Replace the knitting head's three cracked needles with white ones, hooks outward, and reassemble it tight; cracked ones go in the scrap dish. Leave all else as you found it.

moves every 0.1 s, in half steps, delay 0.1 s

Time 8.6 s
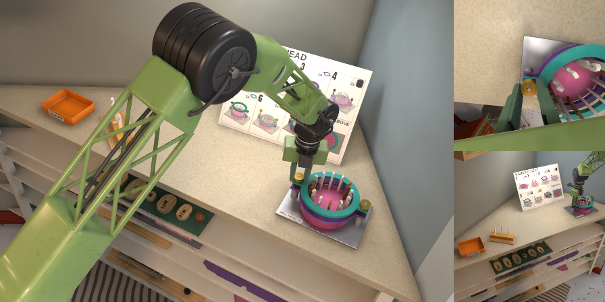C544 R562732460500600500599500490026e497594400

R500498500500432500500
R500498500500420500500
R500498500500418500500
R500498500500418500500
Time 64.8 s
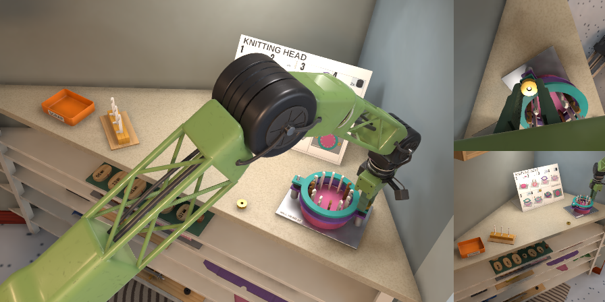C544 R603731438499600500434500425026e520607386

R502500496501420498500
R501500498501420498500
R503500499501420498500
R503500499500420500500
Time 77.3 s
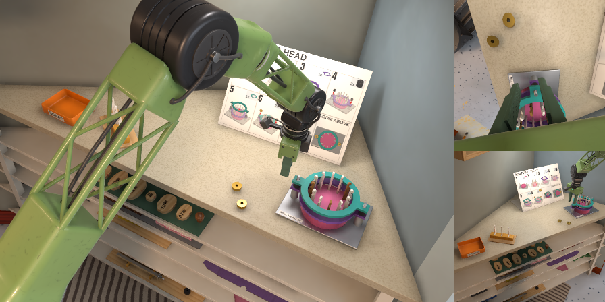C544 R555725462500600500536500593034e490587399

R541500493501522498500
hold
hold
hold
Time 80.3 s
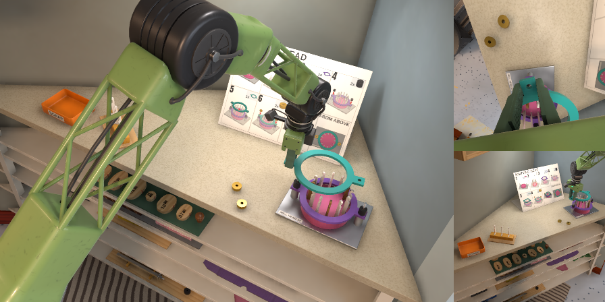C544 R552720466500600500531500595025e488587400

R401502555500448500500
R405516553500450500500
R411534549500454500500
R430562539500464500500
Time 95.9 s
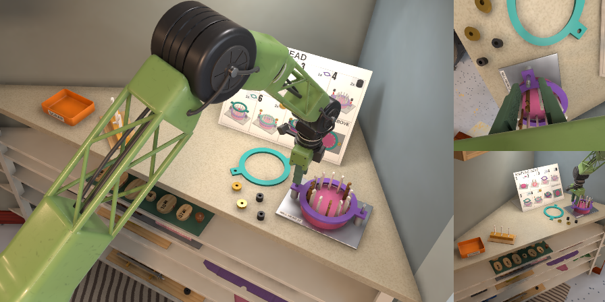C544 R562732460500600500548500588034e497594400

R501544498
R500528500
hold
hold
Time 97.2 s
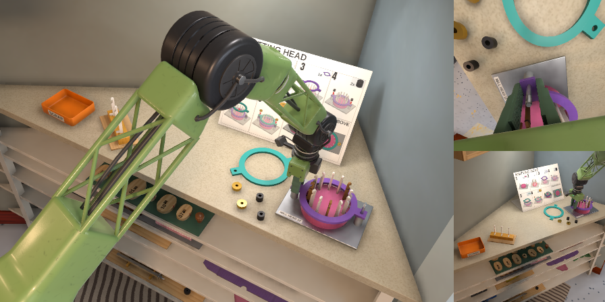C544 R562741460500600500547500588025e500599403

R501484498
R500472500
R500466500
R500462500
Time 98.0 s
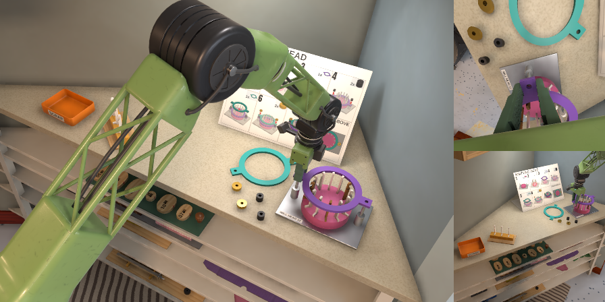C544 R562727460500600500547500588025e496592399

R441456520500466500500
R410472531498448499500
R396492536498436499500
R387500540500432500500
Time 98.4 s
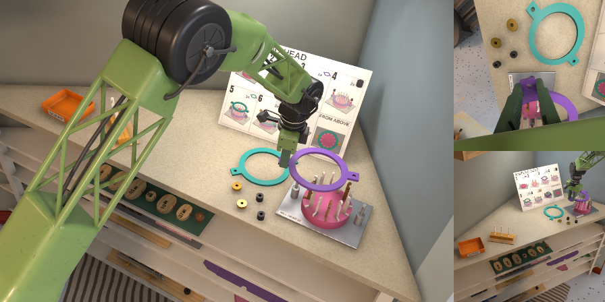C544 R548720465501600500519500598025e487585399

R385500540500432500500
R385498540500432500500
R386500538499432502500
R388500539499432502500
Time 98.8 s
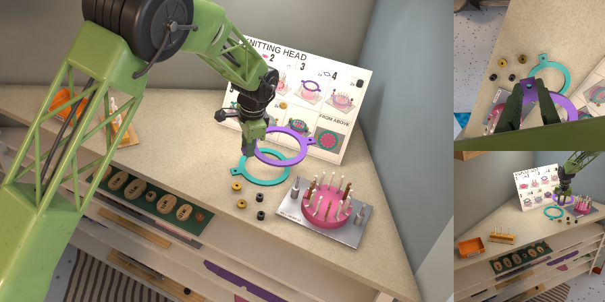C544 R523720474501600500467500594025e473580404

R387500540500434500500
R388510539500434500500
R394526535500436500500
R416560529500450500500
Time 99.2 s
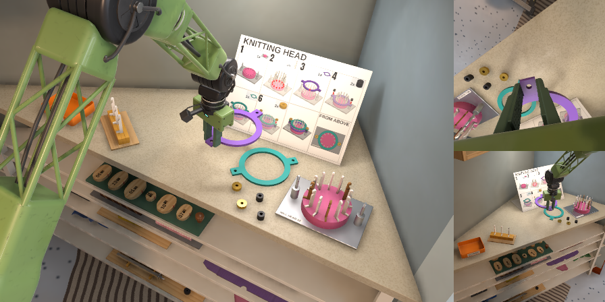C544 R499722483501600500425501566025e459577410

R440588522500466500500
R471608511499482502500
R489606503
R500582500502498501500
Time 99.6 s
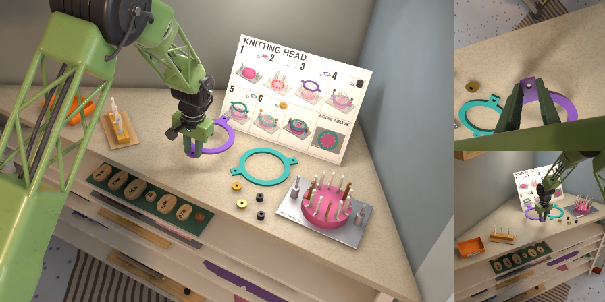C544 R488741487500600499412501548025e455585422

R500554500
R501530498
R500520500501502498510
R500508500501502498509
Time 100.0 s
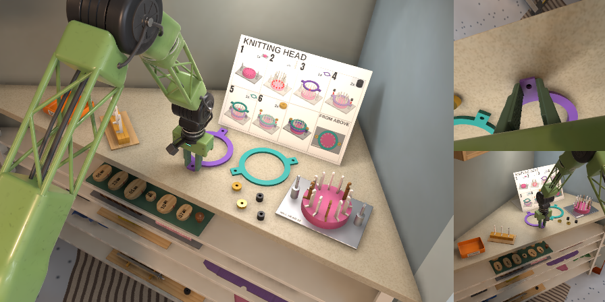C544 R488752487500600500412500548026e458593428

R500502500500500500500
hold
hold
hold
R500478500
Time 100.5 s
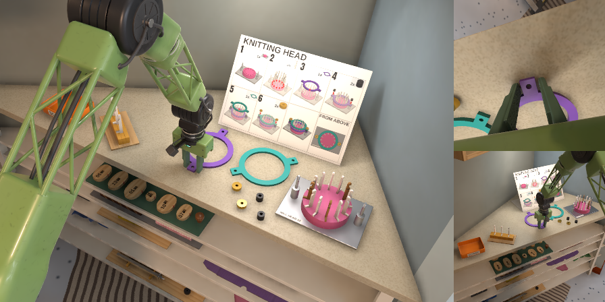C544 R488753487500600500412500548034e459594429

R500452500
R501422498
R508402498500504500500
R526396489500512500500
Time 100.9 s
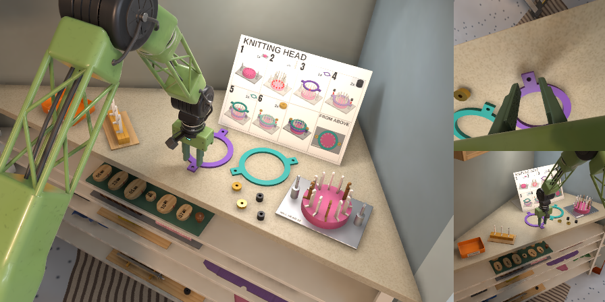C544 R488743487500600500412500548034e456588424

R549408481500522500480
R575440471500534500500
R595468461500544500500
R605488457500548500500
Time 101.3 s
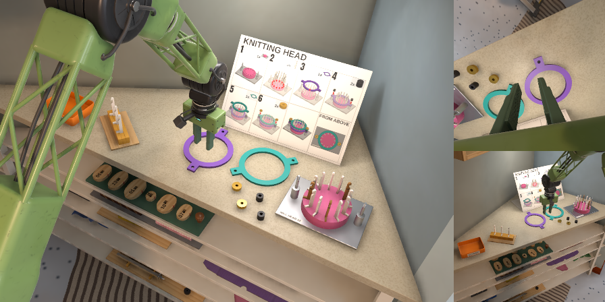C544 R498724483501600500421500561027e458578412

R607496458500548500500
R605500457500548500500
R605502457500548500500
R607500458500548500500
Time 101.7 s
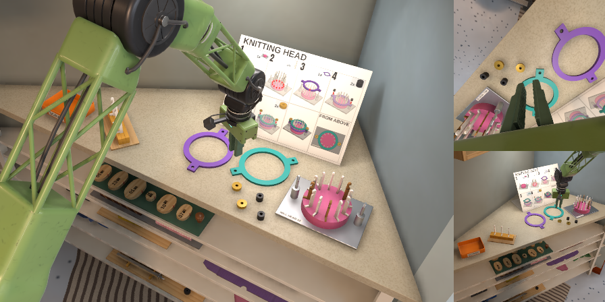C544 R521723473500600500448500586014e471580406

R608500457500548500500
R606500456500548500500
R605500457500548500500
R605500457499548497500
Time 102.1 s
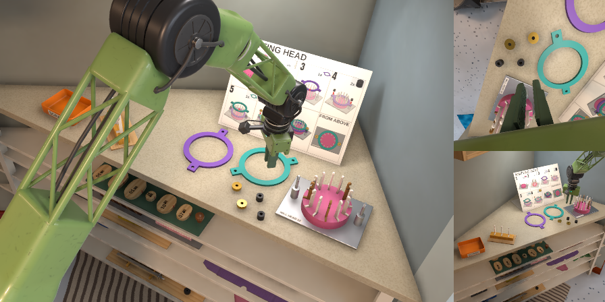C544 R544723463499600500482500598014e484584399

R603502458499546497500
R588502464500540500500
R569500474500530500500
R535498485501516498500
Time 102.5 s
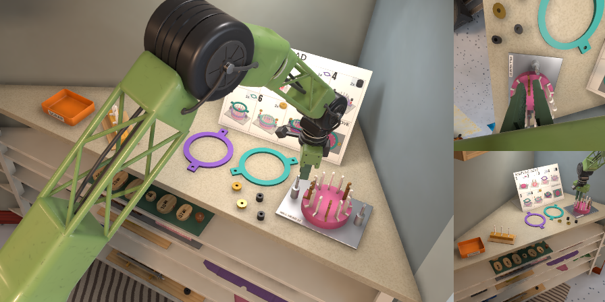C544 R565723454500600500516500599014e496589394

hold
hold
R499502502
hold
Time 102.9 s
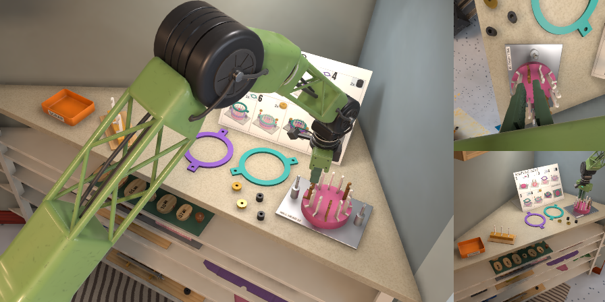C544 R570723452500600501523499597014e499590393

R500500500
R500506500
R500518500
R500528500
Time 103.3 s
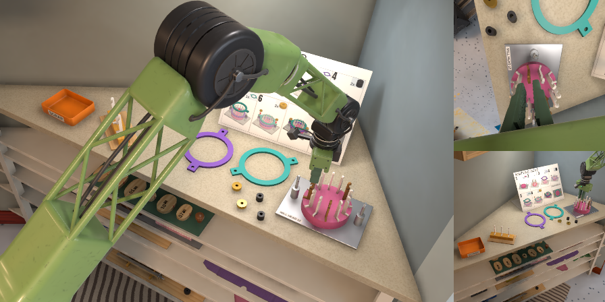C544 R570723452500600501523499597014e499590393

R500532500
R500534500
R500534500
R500526500
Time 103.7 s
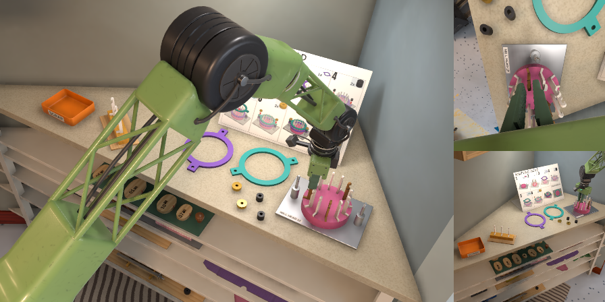C544 R570730452500600500523499597014e501593395

hold
hold
R500498500500500500485
hold
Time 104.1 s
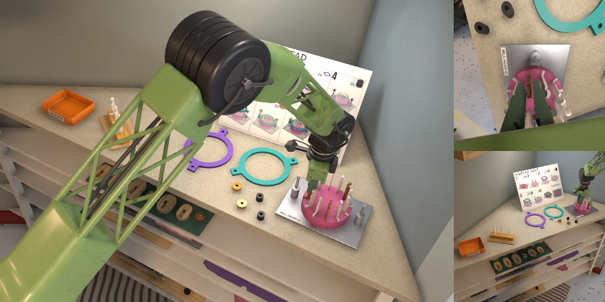C544 R570733452500600500523499597014e502595395

hold
hold
hold
hold
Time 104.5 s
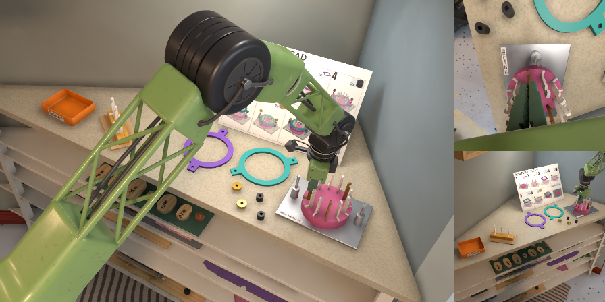C544 R570733452500600500523500597004e502595395

hold
hold
R500478500
R500454500
R500440500
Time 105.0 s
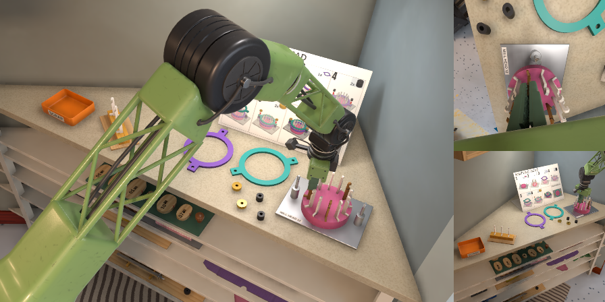C544 R570730452500600500523500597004e502594395

R499444502
R500444500
R498442499
R500442500
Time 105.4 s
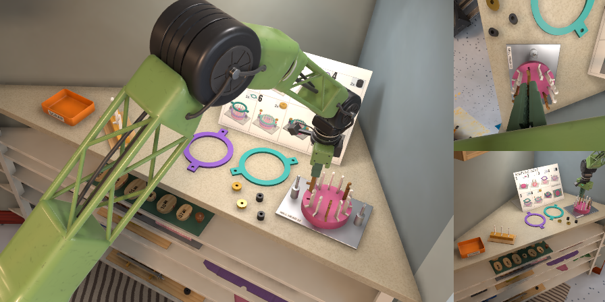C544 R570718452500600501523499597004e498588392

R499444506
R486456533
R473470565
R467484580
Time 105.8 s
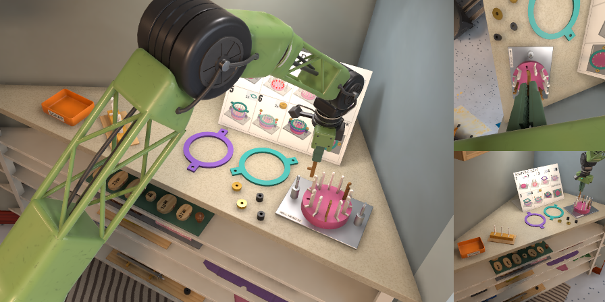C544 R568707457500600501523499597004e494584390

R470496572
R483502543
R494502515500502500500
hold
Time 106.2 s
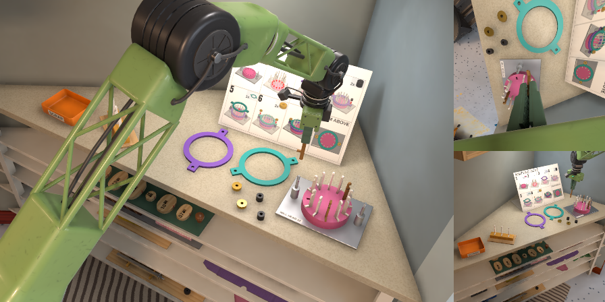C544 R563706470500600500523500597004e490587398

hold
hold
B500500506
B499499516
B499499528
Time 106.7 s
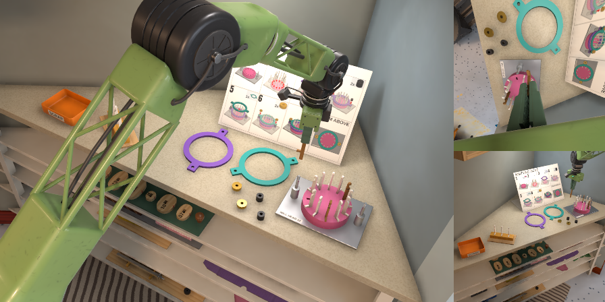C544 R562706470500600500524500597004e490587399

R500498500 B498498540
B498498550
B497498558
R500500500 B497498565
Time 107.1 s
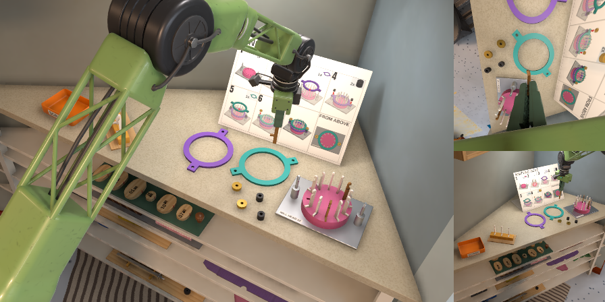C544 R542706488500600500512500599004e478587408

B496497572
B495497576
B495498578
B496498577
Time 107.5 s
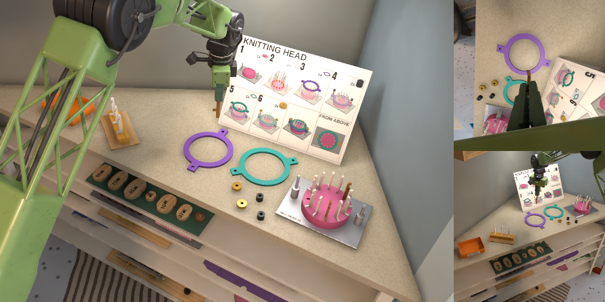C544 R498706513500600500491500600004e453587422

B496498576
B495499573
B496499568
B496499560
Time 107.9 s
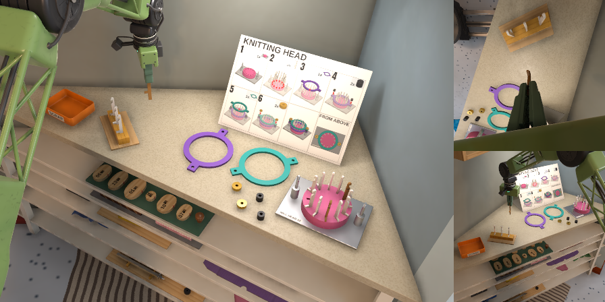C544 R446706530500600500469500595004e422587431

B497500552
B497500543
B498500532
B499500520
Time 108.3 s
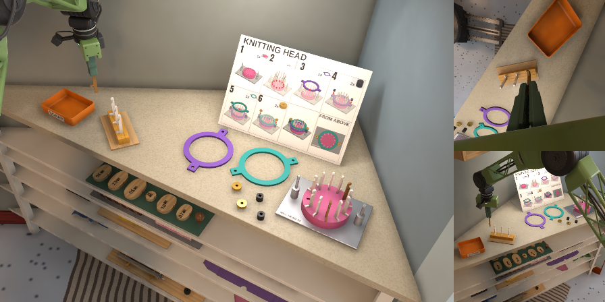C544 R407705534501600500454500589004e399587433

B500500509
hold
hold
hold
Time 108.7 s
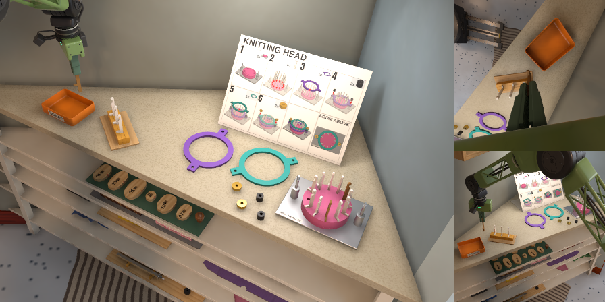C544 R398706535500600500450500587004e394587433

hold
R472500519510498515500
R443500537521494532500
R431502547526494539500
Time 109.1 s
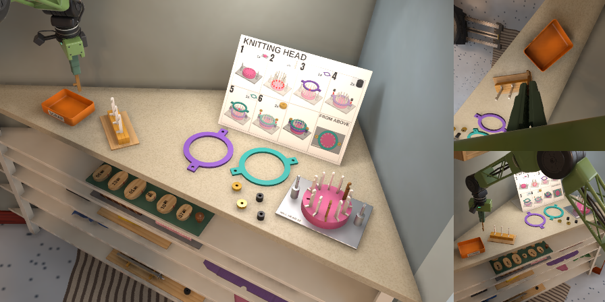C544 R396706536496600503450496587004e394587433

R429502550527496542500
R429508550526498544500
R440538543523498538500
R454572534518500530500
